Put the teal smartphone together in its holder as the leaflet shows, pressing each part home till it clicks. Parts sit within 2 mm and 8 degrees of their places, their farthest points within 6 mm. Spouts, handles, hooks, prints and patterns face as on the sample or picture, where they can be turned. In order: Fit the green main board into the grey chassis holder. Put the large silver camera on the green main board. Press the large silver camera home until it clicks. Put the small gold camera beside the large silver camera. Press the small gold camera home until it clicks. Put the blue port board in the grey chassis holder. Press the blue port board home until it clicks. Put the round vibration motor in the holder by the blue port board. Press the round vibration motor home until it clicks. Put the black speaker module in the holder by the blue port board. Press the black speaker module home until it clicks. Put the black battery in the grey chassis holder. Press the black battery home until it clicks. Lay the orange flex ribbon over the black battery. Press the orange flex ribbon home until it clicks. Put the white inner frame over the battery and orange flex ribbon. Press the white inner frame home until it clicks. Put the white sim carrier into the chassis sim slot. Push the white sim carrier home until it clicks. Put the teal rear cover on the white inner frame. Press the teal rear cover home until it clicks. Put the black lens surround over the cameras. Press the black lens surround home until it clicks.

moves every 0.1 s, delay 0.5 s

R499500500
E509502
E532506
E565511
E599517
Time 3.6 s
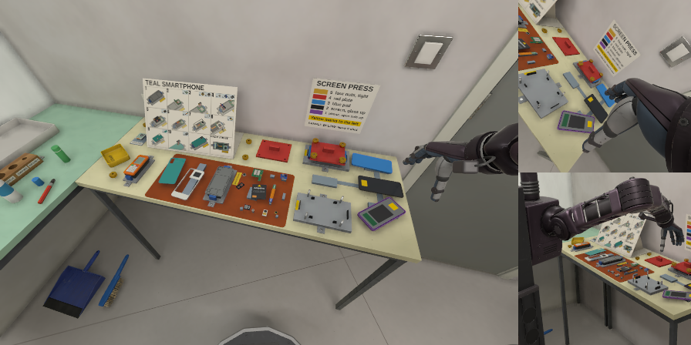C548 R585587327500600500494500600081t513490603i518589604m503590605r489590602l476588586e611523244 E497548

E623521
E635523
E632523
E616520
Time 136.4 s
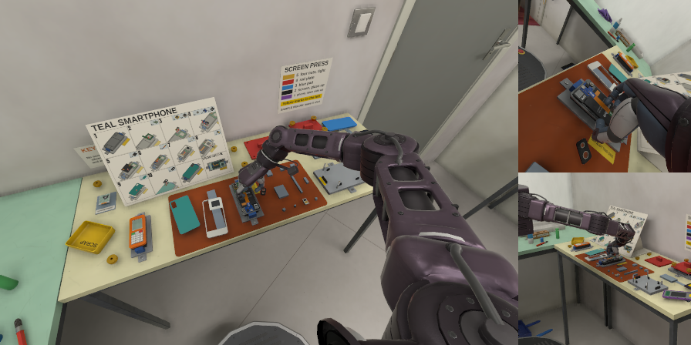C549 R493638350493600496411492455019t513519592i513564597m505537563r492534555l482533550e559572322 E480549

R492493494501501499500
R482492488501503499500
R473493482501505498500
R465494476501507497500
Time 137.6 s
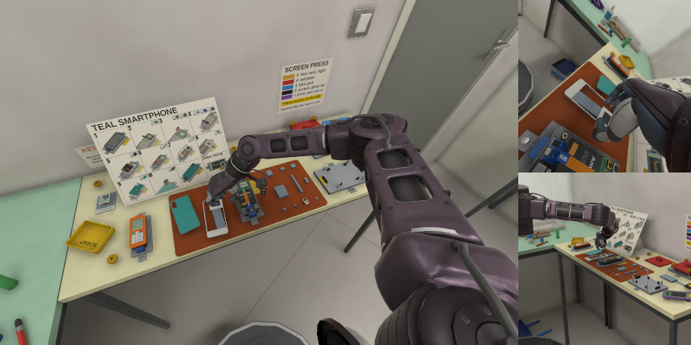C549 R473633338499600500406499467016t514519591i514560592m505537563r492534555l482533550e552564326 E480549

hold
Rt500500501i500501502
Rt500495506i500507508m499501509
Rt500485513i501518513m499511528
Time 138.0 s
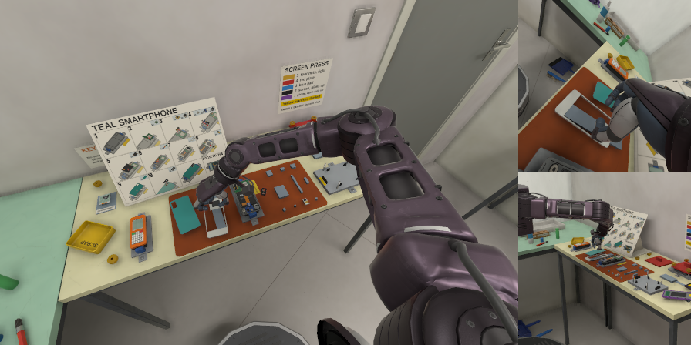C549 R468632334500600500405500470016t514519591i514560592m505537563r492534555l482533550e547562327 E480549

Rt500475512i504525510m499537540
Rt501474507i506521505m501549533
Rt498483501i504512500m501539516
Ri503504500m501523503
Rm500510500
hold
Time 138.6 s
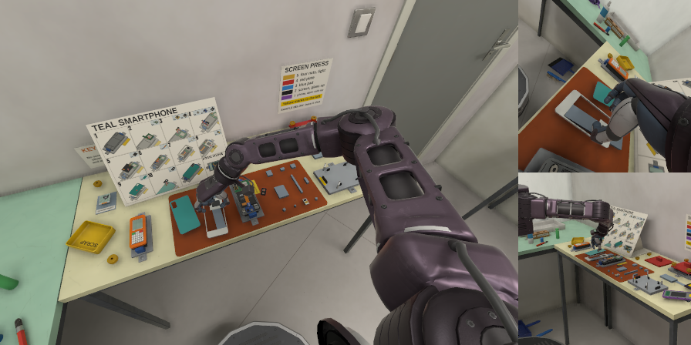C549 R468632334500600500405500470042t514506603i515577604m504545589r492534555l482533550e547562327 E480549

Rm500502499
R499500499501502500500t500509501i500495500m500490499
R499500499501506500500i500495500
R499499499500511500500t500508501i500496500m500495500
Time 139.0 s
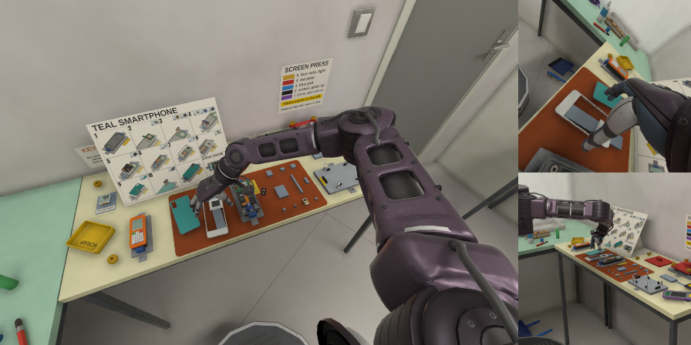C549 R468632334500600500405500470081t513490603i519589604m505586606r492534555l482533550e547562327 E480549

R500499499500518500500i500500499m500497500
R500500499500523500500i500502498
R499500498500524500500i501503498
R499499498499524500500t500504500i500506498
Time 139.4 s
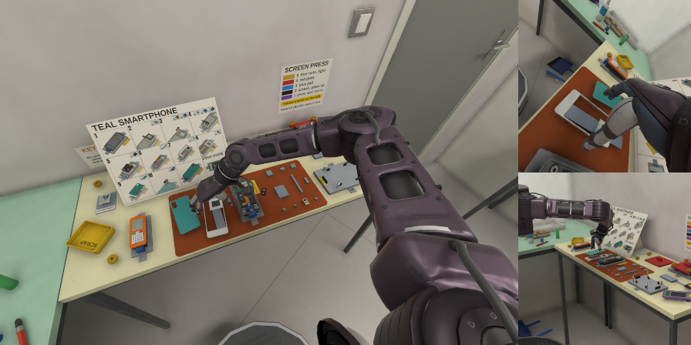C549 R468632334500600501404500472078t513494604i520585606m505584605r492534555l482533550e547562327 E480549

R499499498499527500500t500501500i501504498
R499500499500532500500i500503498
R499499501500535501500t500498500i500502498
R499499501500534501500i500503498
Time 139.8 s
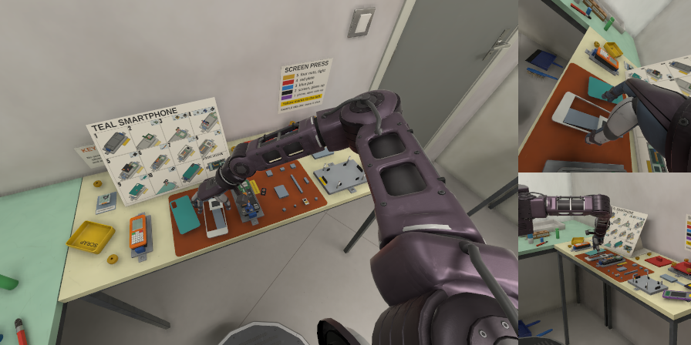C549 R468633334500600501400500499068t513499605i519579607m505579605r492534555l482533550e547555327 E480549

R499499500500533501500
R498500499501534500500i501504498
R499500499500534500500t500504500i501506498m500498500e481510501
R499500499500533500500t500506501i500505499r500500498l500501498e477501503
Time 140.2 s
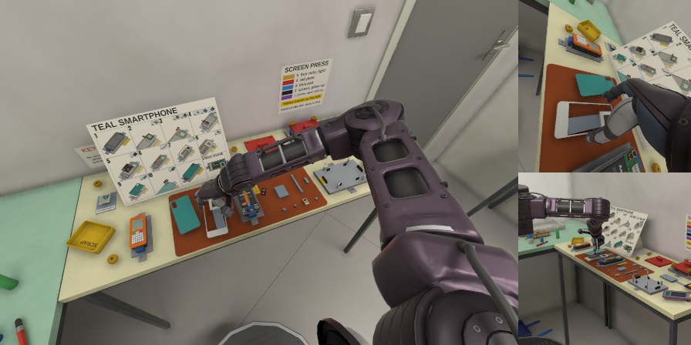C549 R467632334500600499411500545066t513500605i519579607m505579605r492534555l482533550e550562326 E480549

R499500500500533500500i500505499l501500498e471494504
R499500499500534500500t500498500i500502499m500502501r500500501l500500501e464482505
R498500499500534500500m500502500e456465505
R499499499500533500500i500499499e448457500
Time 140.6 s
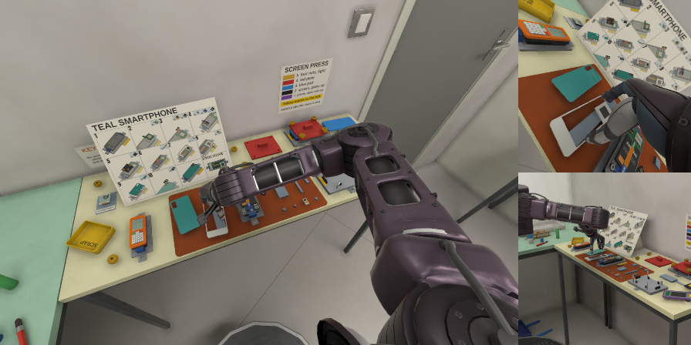C549 R467632334499600500437500578067t513499605i520579607m505579605r492534555l482533550e548569326 E480549

R500499500501533500500i500498499e450460496
R500499500501534500500i500497500
R500500499500534500500t500504500i500499500m500498500r500500499l501500499e461478489
R499499499500534500500t500499500i500498500m501500500r500499500l501500500e463482487
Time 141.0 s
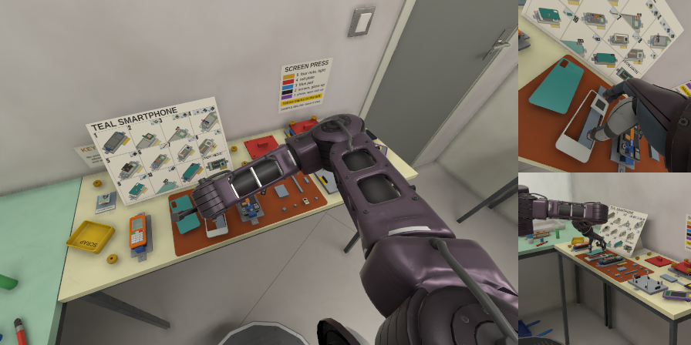C549 R467632334498600499481500598065t513503605i520583606m505578605r492534554l482533549e536566327 E480549

R499499499500533500500m501500500r500499500e468488487
R499499499500533500500m500501500r500500501e474492488
R499499499500533500500e476495488
R499500499500533500500r500501500e480498489
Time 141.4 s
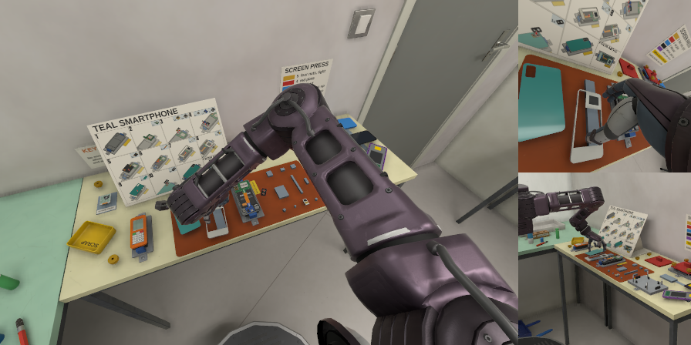C549 R467633334498600501535500594066t513501605i520580606m505579605r492534556l482533550e513550324 E480549

R500500499500530500500e482500490
R500500498500526500500e485500491
R500500498501519500500
R500499499501513500500e493501496
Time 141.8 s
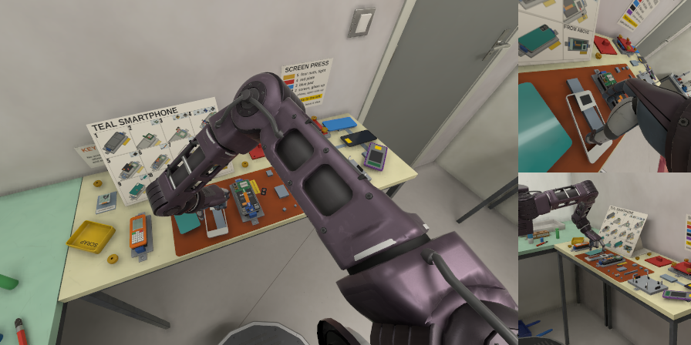C549 R467632335498600502571500571067t512499605i520579605m506579605r492533556l483533550e503546320 E480549

R500500499500507500500
hold
hold
hold
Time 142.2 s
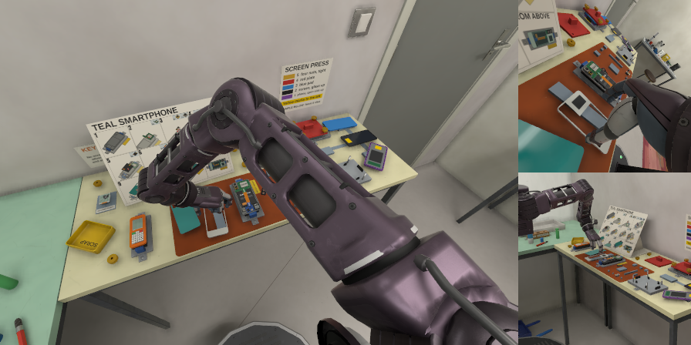C549 R467632334499600503593500536067t512499605i520579605m505579605r492534556l483533550e495545316 E480549

hold
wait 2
R500505499
R501511500
R501517500
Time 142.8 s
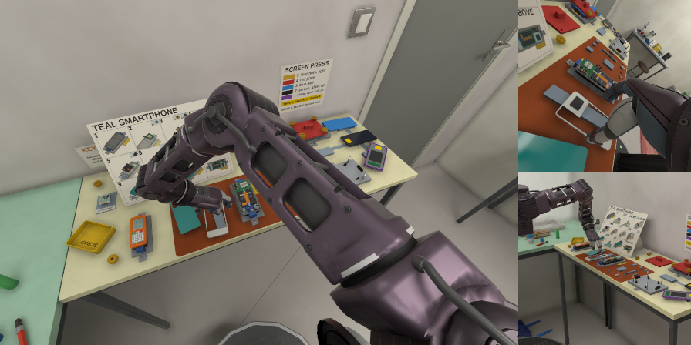C549 R467633334499600503596500528067t512499605i520579605m505579605r492534556l483533550e494546315 E480549

R501519500
R500516499e501516501
R500510499
R500505499
hold
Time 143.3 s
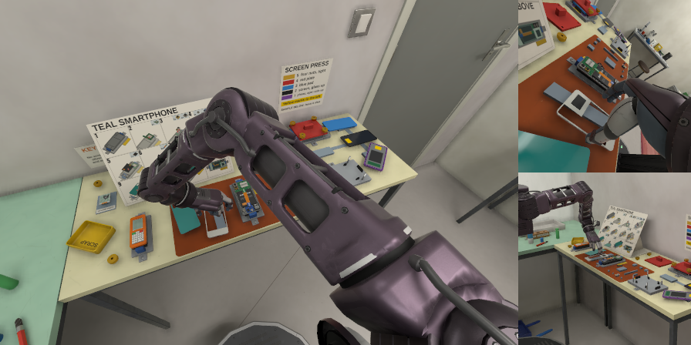C549 R467636335499600503596500528067t512499605i520579605m505579605r492534556l483533550e493548315 E480549

R500500499
hold
Rt500504500i500495500m500495500
hold
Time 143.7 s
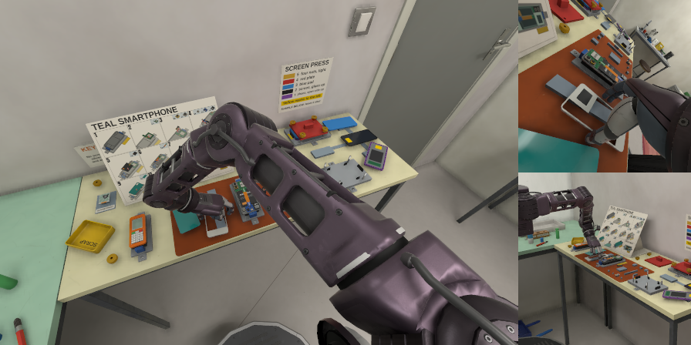C549 R467641335499600503596500528067t512499605i520579605m505579605r492534556l483533550e493554315 E480549

Ri500495500m500495500
Rt500503500i500495500m500495500
Rt500503500i500495500m500495500
Rt500499500i500499500m500495500
Rt500502500m500499500
Rt500508500i500498500m500499500r500500498l500500499
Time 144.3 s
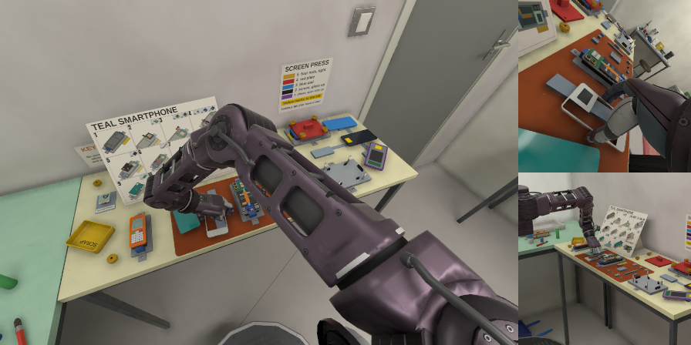C549 R468642335499600503596500528061t513502605i519575605m505576605r492534556l483533550e493554315 E480549

Rt501512500i500496500m500498500l500500498
Rt500510500r500500497
Ri500494500m500494499l501500498
Rr500500498l501500498
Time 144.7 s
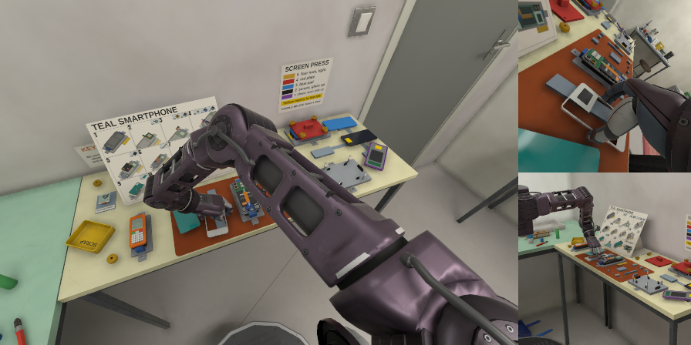C549 R468642335499600503596500528057t512502605i520572605m505571605r492534556l483533550e493554315 E480549

Rr500500498
R500499499t501509500r500500498l500500498
R500496499
R500491499500501500500t501510500r500500498l500500498
R500484499
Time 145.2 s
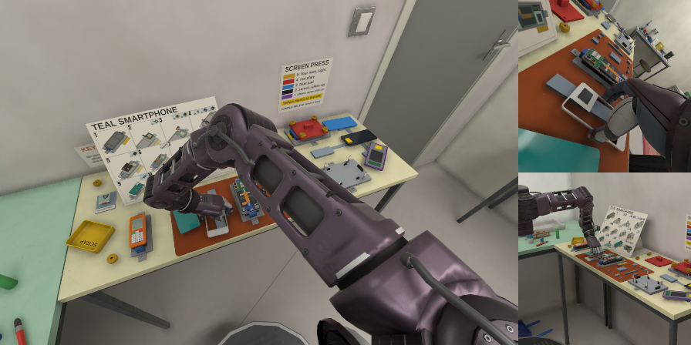C549 R468642335499600503596500528055t512504605i520572605m505572605r492534553l482533548e493554315 E480549

R502479500499500500500e504479501
R511477507499499500500r500501498l500501499
R521478515499497500500
R532487523499496500500
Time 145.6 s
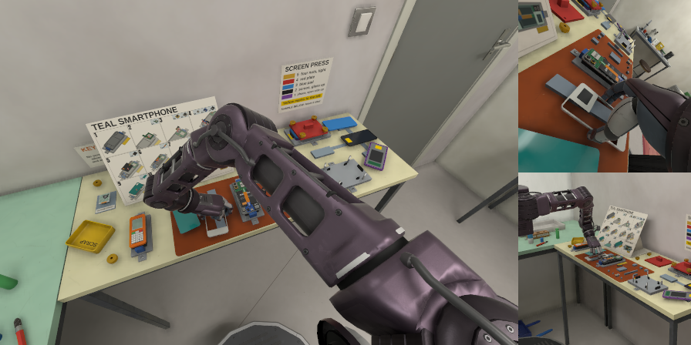C549 R468641335499600503596500528055t513504605i520572605m505572605r492534551l483533546e493553315 E480549

R538495527499496499500
R538501526499496499500r499501499l500501499
R533503522499496499500
R520507514
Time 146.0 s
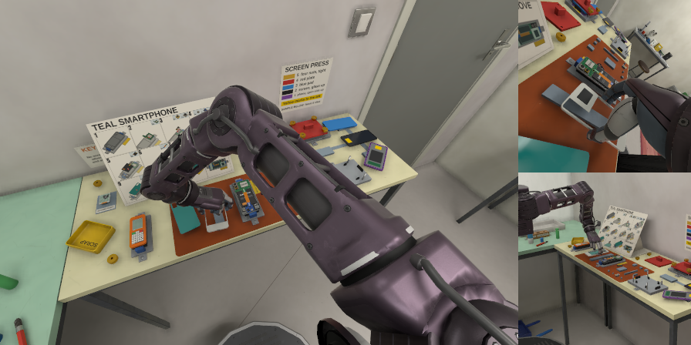C549 R469634336499600503596500528055t513504605i520572605m505572605r492534549l482533545e496546317 E480549

R508510505
R501507500
R499502499500499500500
hold
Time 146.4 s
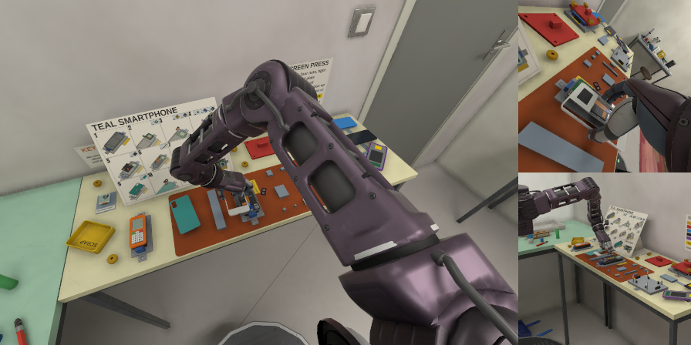C549 R486631348500600500594500534055t513504605i520572605m505572605r492535548l482534544e511542323 E480549

R500499499500500500500
hold
hold
hold
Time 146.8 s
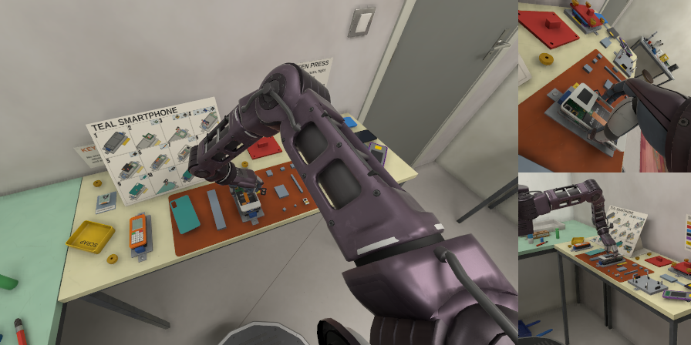C549 R489634350500600500594500535055t513504605i520572605m505572605r491535547l482535543e512544324 E480549

R499503499
R500507499
R500508499
R500506499
R499503499
hold
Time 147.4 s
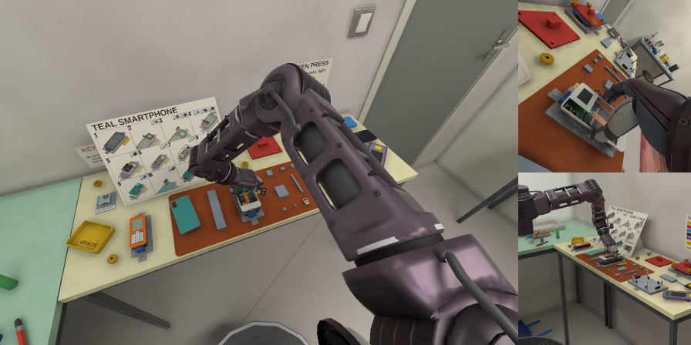C549 R489634351500600500593500536055t513504605i520572605m505572605r491535547l482535543e512544324 E480549

R500500499
hold
hold
hold
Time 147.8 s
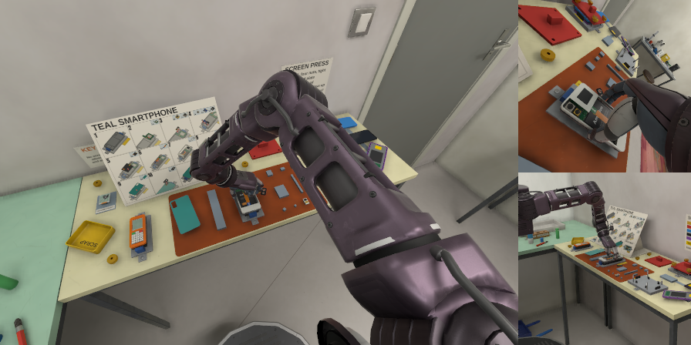C549 R490637351500600500593500536055t513504605i520572605m505572605r491535547l482535543e511547324 E480549

R500499499500499500500t500505500i500497500m500498500
Rt499500500i500499500m500499500
R499499500t500498500i500502500m500502500
R499498500t500496500i500505500m500504500
R499496499t500495500i500508500m500508500r500500501l500500501
R500494499t500497500i500506500r500499504l500499503
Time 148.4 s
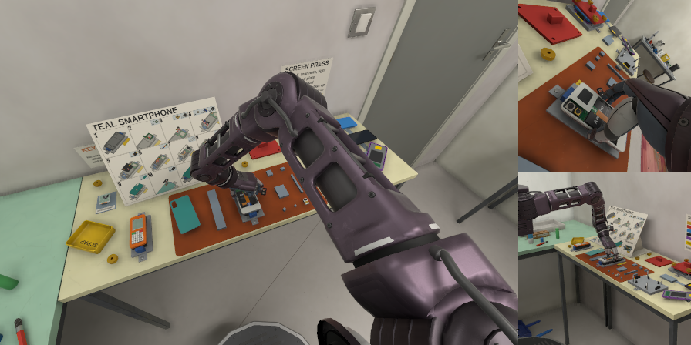C549 R490637351500600500593500536055t513504605i520571605m505571605r491535547l482535543e511547324 E480549

R500493499t501500500m500504500r500499503l500499502
R500493498t500502500r500499505l500498504
R499495498r500499504l500500503
R499497499
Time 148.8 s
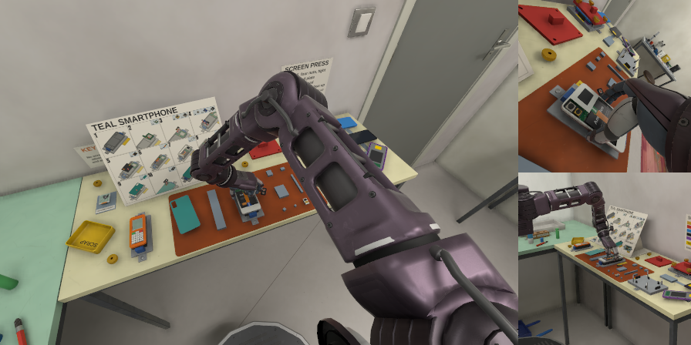C549 R489637351500600500593500537061t512500604i520575605m505574605r491535547l482535543e511546324 E480549

Rl501500501
Rr500500502l501500501
hold
Rl500500501
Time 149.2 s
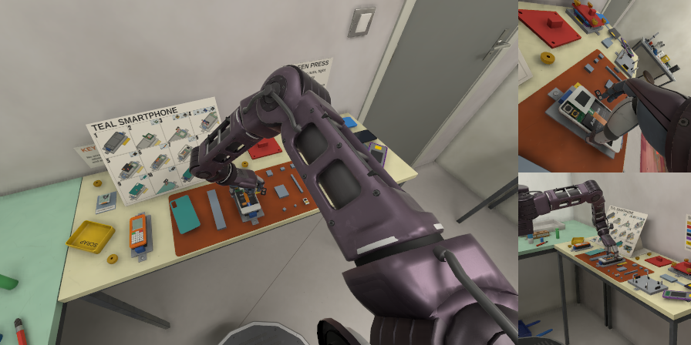C549 R490634351500600500593500537067t513499604i520579605m505579605r491534552l482533547e512545324 E480549

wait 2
R500499497t500512500i500489500m500488500l500499501
R500498495
Rt500504500i500499500m500496500
R499499497t500505500i500499500m500498500r500500499l501500499
R499501498t500502500i500497500m500498500r500500499l501500500
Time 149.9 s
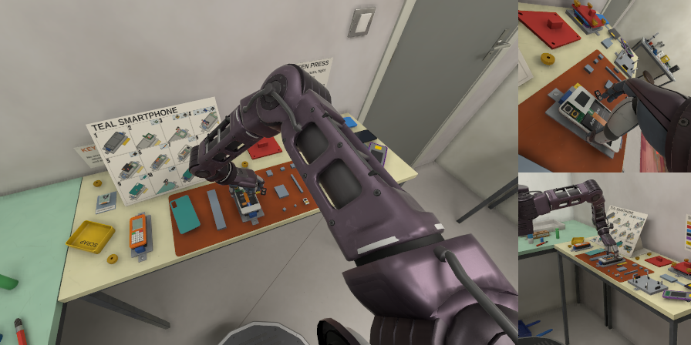C549 R489634351500600500593500537067t513500604i520579605m505579605r492534556l482533549e512544324 E480549

R499503499t500504500i500495500l500500499
R500504499t501508499i500495499m500495499r500500498l500500498
R500503499t500499500i500500499m500499500r500500501l500500501
Rt500499500i500499500r500500501l500500501
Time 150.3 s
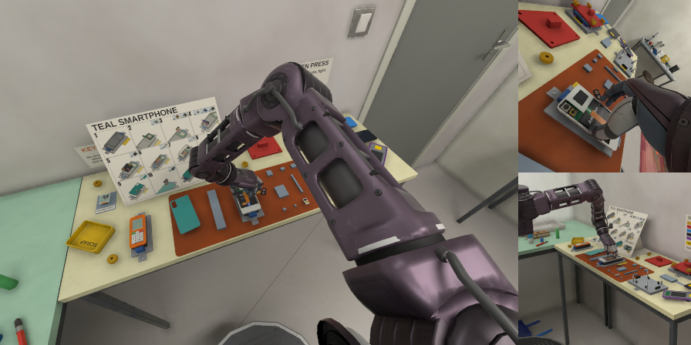C549 R490634350500600500593500537050t513509605i520572606m505570605r492534556l482532550e512544324 E480549

Rt500497500
R499501499501499500500
R499502499
R499504499500499500500t500497501m500502501
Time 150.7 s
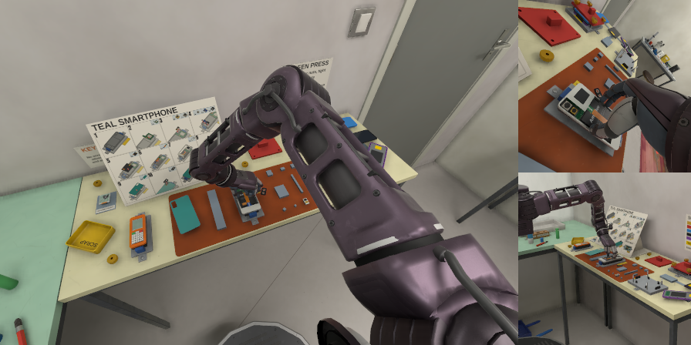C549 R489635350500600500593500537041t513514604i520568605m505566605r492533554l482533549e512545324 E480549

R499506499t500496501
R499509499
R499511499m500503501
R499512499t500495500
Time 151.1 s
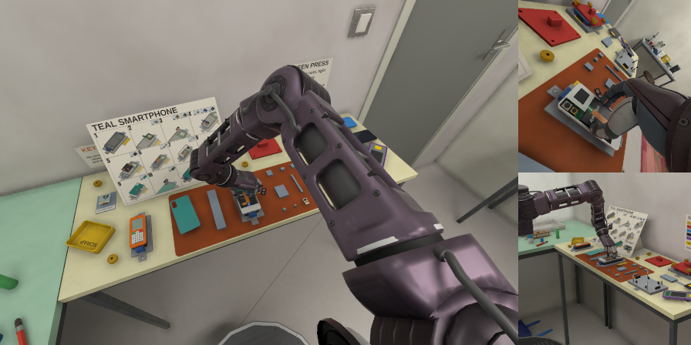C549 R489635350500600500593500537041t513513604i520567605m505566605r492533556l482533550e512545324 E480549

hold
Rm500504501
Rt500495501
Rt500494501m500505502
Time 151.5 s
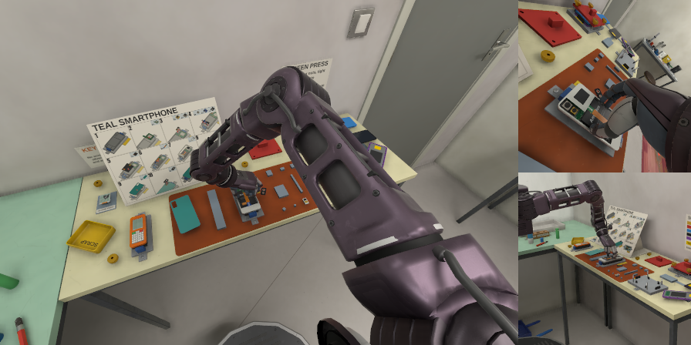C548 R489635351499600501593500538041t513513605i520567605m505566605r492533556l482533550e512545325 E480549

hold
Rm501505502
R499514499t500493500
R499516499m501506502
Rm501506502
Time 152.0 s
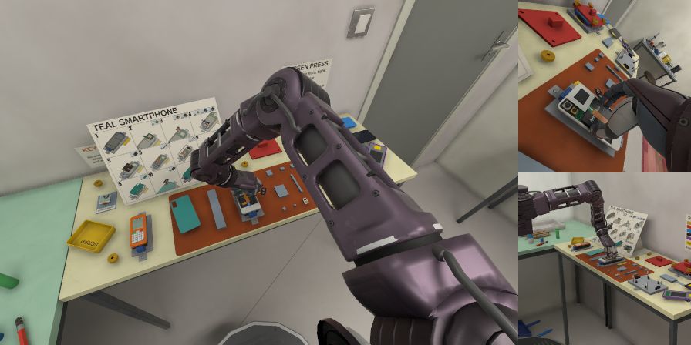C548 R489636351499600501593500538041t512513604i520567605m505566604r492533556l482533550e512545325 E480549

R499516499t501492501
hold
Rt501491501
Rm501507503
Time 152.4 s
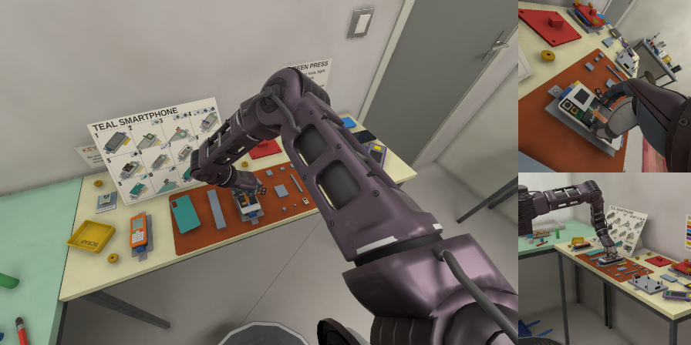C548 R489636351499600501593501538041t512513604i520568605m505566605r492533556l482533550e512545325 E480549

hold
R499515499t501488501i499502500m501509503
R499511499m501510503
R499507499t501487500i499502499m501511502
R499500500t501486500i500501500e496498499
R500493500t500493500m500512502e498493499
R501488500t499505500e501489499
R501487499t499508500m500499499
Rm500493499
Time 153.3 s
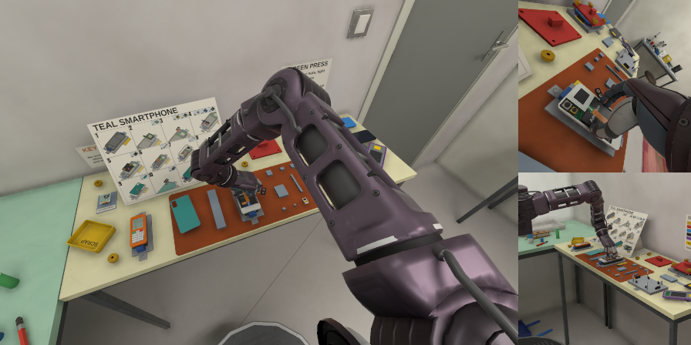C548 R489636351499600501593501538042t513513605i519569605m506566605r492533556l482533550e512545325 E480549

R499497498t500504500m500492499
Rm499495499
hold
hold
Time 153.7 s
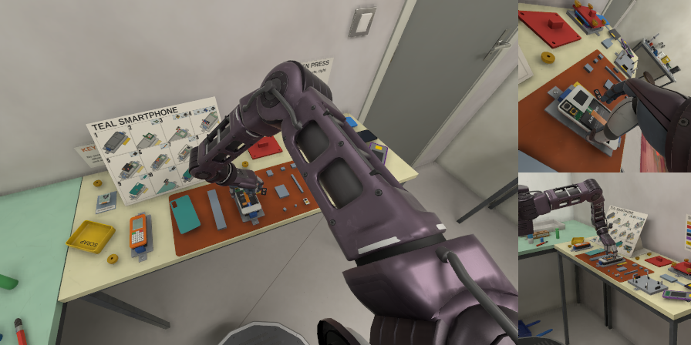C549 R490633350500600500593500538059t513502605i519570605m506577607r492533556l482533550e512542323 E480549

R499497499
R499495499
R500495499
hold
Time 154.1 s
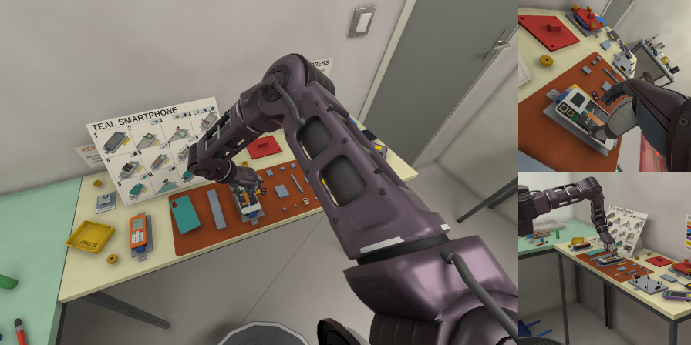C549 R490631350500600500593500538048t513509605i519570605m506570606r492533556l482533550e513541324 E480549

hold
hold
Ri500501500m500499500
Rt500495501i499506501m500490496
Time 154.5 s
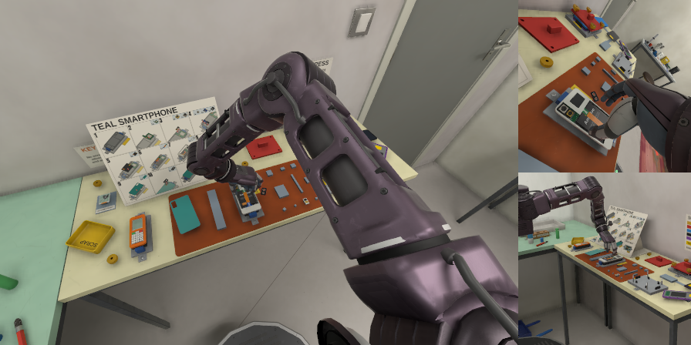C549 R489630350500600500593500538048t513509605i519570605m505569605r492533556l482533550e513540323 E480549

Rt500488500i497513500m499475483
Rt500483499i495516499m500470468
Rt500485498i494513498m501478465
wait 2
Rm500499495
Rm500500496
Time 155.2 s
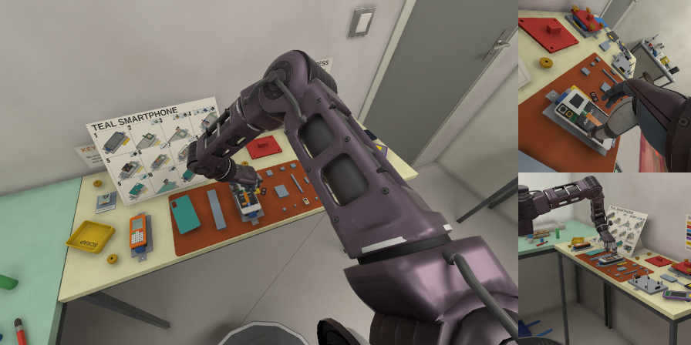C549 R490630350500600500593500538050t513505605i518576606m504558601r492533556l482533550e513540323 E480549

R502500499t500507501i500492499
R507500498t500511496i500488493
R517499497t500512494i500488491
R528499495t500512488i500489487
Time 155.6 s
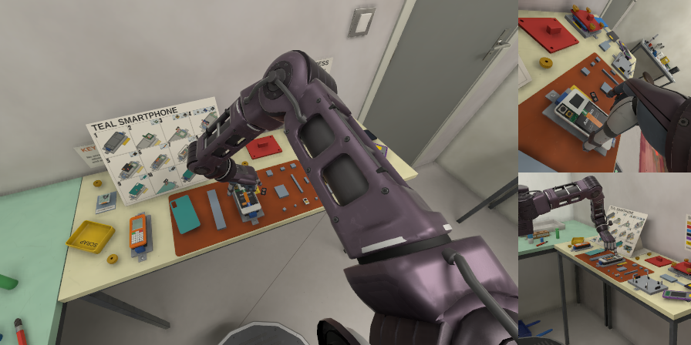C549 R490630350500600500593500538059t512490603i513587604m505537566r492533556l482533550e513540323 E480549

R538499494t500512489i500490492
R545499493t501512492i501489495
R548499492500501499500t501511496i501490499e544495504
R549499492i501495500e552502503
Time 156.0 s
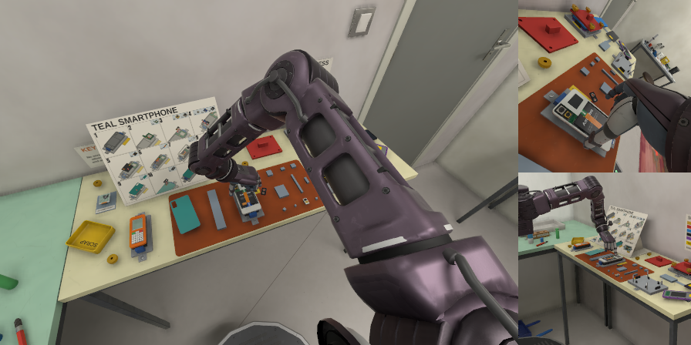C549 R491630349500600500593500538049t513496604i513579604m505537562r492533556l482533550e514539324 E480549

R549500492t500503500i500495500e555505500
R549500492t500505500i500498500e555507496
R545502493500501500500t500498500i501497499m500500499r500500499l501500499e551508493
R538506494t500501500i500498500m500500501r500501500l501500500e542511492
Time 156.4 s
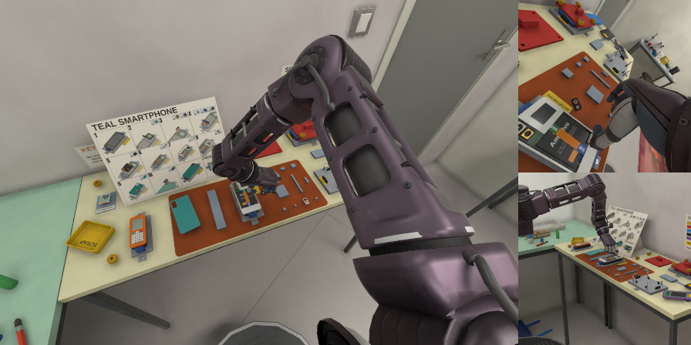C549 R508630347500600500593500538025t513513591i513564591m505537562r492533556l482533550e531535326 E480549

R526510495t500502500m500500501e528513494
R511511497t501504500m500500501
R502509499t500501500i500499500
Rt501503499i501496499m500500498r500500499l500500499
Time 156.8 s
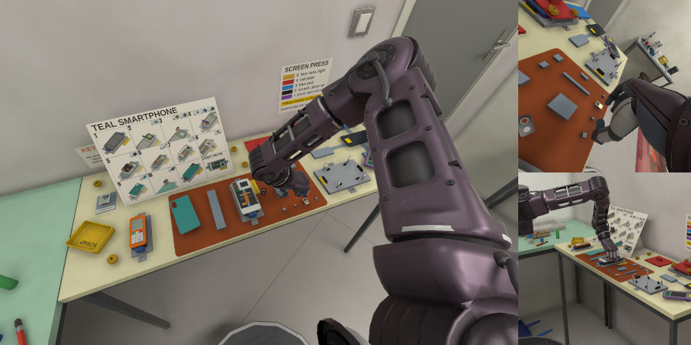C549 R527630345500600500593500537016t514518591i514558591m505537562r492533556l482533550e548537325 E480549

Rt500500499i500499500m500500499r500499500l500501500
Rt500503499i500497499m500500498r500500499l500500499
Rt500500501i499502501m500500501r500500501l500500501
Rt500500501
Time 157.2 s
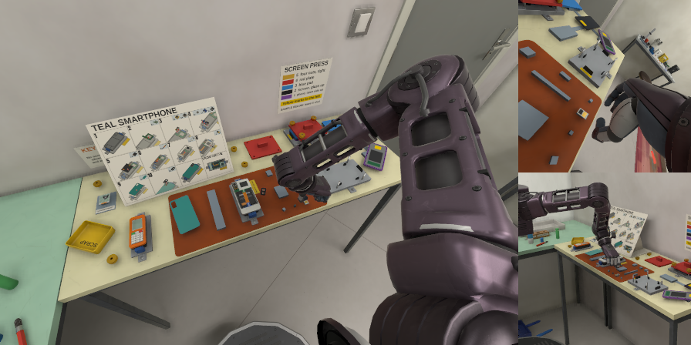C549 R538634343500600500593500536013t514521591i514557591m505537563r492534556l483533550e560542323 E480549

hold
hold
R498505501
R497511504r500500499
R497517506
